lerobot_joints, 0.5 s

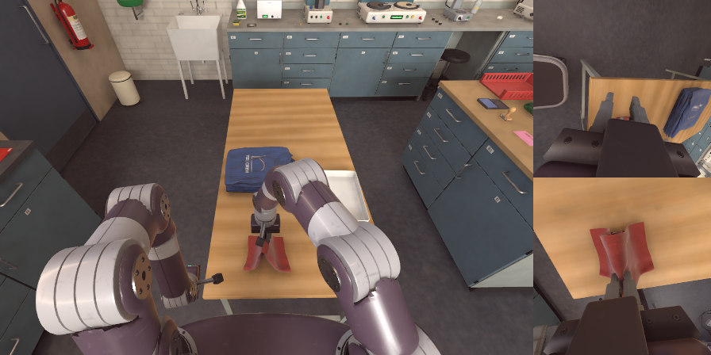R joints -26 53 25 76 0 26 25, 455 5 955, -1 0 -100, 1 -100 0, 10. L joints 10 24 77 100 0 -48 81, 319 235 934, 47 8 -88, 88 0 47, 31. Torso joints 890. Base. Head 0 48. Camera 22 2 1765, 67 0 -74, 0 -100 0
{"right_j1.pos": -26.0, "right_j2.pos": 53.2, "right_j3.pos": 24.9, "right_j4.pos": 76.1, "right_j5.pos": 0.3, "right_j6.pos": 26.1, "right_j7.pos": 25.1, "right_grip.pos": 11, "left_j1.pos": 10.4, "left_j2.pos": 23.6, "left_j3.pos": 76.6, "left_j4.pos": 99.6, "left_j5.pos": -0.5, "left_j6.pos": -48.3, "left_j7.pos": 81.0, "left_grip.pos": 33, "t1.pos": 890.4, "forward.pos": 0.0, "left.pos": 0.0, "turn_left.pos": 0.0, "pan.pos": 0.0, "tilt.pos": 48.0}

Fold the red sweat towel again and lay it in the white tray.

{"right_j1.pos": -24.1, "right_j2.pos": 44.8, "right_j3.pos": 24.7, "right_j4.pos": 81.2, "right_j5.pos": -0.1, "right_j6.pos": 27.0, "right_j7.pos": 16.1, "right_grip.pos": 6, "left_j1.pos": 10.4, "left_j2.pos": 23.6, "left_j3.pos": 76.6, "left_j4.pos": 99.6, "left_j5.pos": -0.5, "left_j6.pos": -48.3, "left_j7.pos": 81.0, "left_grip.pos": 33, "t1.pos": 890.4, "forward.pos": 0.0, "left.pos": 0.0, "turn_left.pos": 0.0, "pan.pos": 0.0, "tilt.pos": 48.0}
